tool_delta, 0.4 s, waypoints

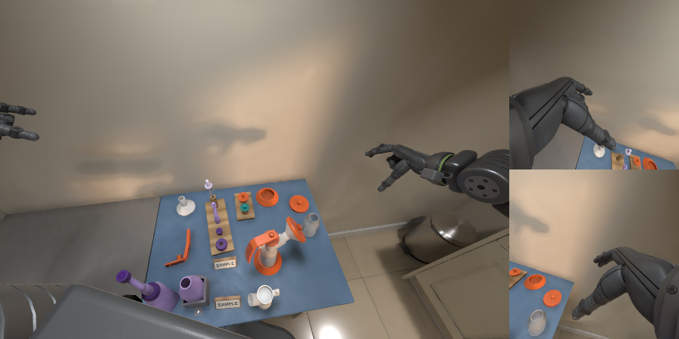R 307 384 331, -39 90 19, 1 -21 98, 81, tips 13 -11 103, 20 89 104, 5 90 105, -9 34 56, -18 33 50. L -389 210 288, 64 60 48, 63 -5 -77, 61, tips 13 11 103, 13 -89 104, 5 -37 62, -8 -34 56, -18 -33 50. Base. Camera 726, 0 76 65, 100 0 0

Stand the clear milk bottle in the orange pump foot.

R499490545500500500493t500510502i500494501m500495500l500500500 L494507547491493513477t500482501i500518501m500500500r500500500l500500500 B500501500
